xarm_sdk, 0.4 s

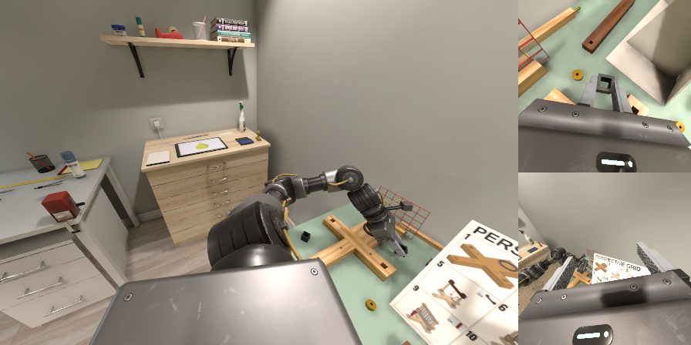R 487 -3 1247, 56 81 -14, 82 -56 4, 110. L 564 377 843, 54 -48 -70, -66 -75 0, 26. Base. Head 83 32. Camera 62 89 1349, 11 84 -52, 99 -13 0
right.set_servo_cartesian([487.4, -2.6, 1247.0, 163.4, -81.6, 72.0])
right.set_gripper_position(850)
left.set_servo_cartesian([563.6, 377.5, 842.7, 179.9, -45.9, -41.6])
left.set_gripper_position(201)
base.move(0.0, 0.0, 0.0)
head.move(82.6, 31.6)

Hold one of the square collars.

right.set_servo_cartesian([487.6, -2.4, 1248.8, 163.4, -81.6, 72.1])
left.set_servo_cartesian([563.7, 377.6, 844.5, 180.0, -45.9, -41.6])
left.set_gripper_position(11)
head.move(83.0, 31.4)
